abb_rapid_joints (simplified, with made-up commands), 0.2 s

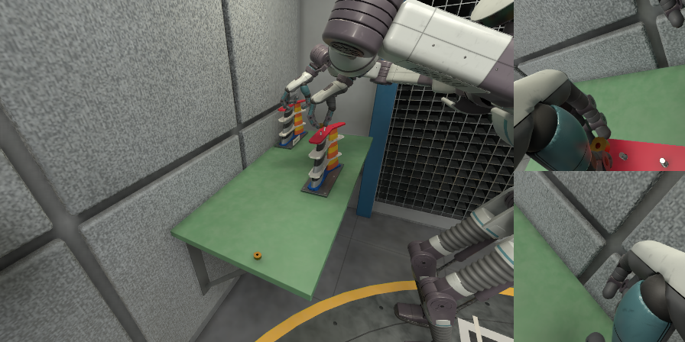R joints 104 65 -65 115 69 -77 38, 713 -299 1124, -1 0 -100, 99 17 -1, 31, tips 24 22 136, 24 94 138, 9 54 93. L joints 140 10 -103 116 77 -93 124, 583 -143 1107, 0 0 -100, -94 -35 0, 15, tips 21 -41 153, 34 -76 154, 9 -77 154. Torso joints 455. Base. Camera 545 826 1422, 29 -82 -49, -95 -29 -8
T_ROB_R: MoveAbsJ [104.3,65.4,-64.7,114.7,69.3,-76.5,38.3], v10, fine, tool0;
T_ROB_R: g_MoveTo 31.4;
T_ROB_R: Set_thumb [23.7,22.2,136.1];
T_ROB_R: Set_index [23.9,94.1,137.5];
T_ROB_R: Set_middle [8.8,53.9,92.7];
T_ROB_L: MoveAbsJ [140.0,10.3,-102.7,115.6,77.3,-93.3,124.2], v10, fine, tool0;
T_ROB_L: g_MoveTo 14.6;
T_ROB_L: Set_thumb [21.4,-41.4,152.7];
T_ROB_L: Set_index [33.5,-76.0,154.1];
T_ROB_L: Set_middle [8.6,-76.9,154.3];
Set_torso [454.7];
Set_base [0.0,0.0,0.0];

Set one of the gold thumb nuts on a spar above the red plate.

T_ROB_R: Set_thumb [23.7,22.2,136.0];
T_ROB_R: Set_index [23.9,94.0,137.5];
T_ROB_R: Set_middle [8.8,54.0,92.8];
T_ROB_L: MoveAbsJ [139.4,9.5,-102.6,115.1,77.7,-93.6,124.9], v40, fine, tool0;
T_ROB_L: g_MoveTo 0.5;
T_ROB_L: Set_thumb [21.2,-57.5,147.6];
T_ROB_L: Set_index [32.6,-68.3,151.8];
T_ROB_L: Set_middle [8.0,-67.1,150.4];
Set_base [-0.1,-0.1,0.0];
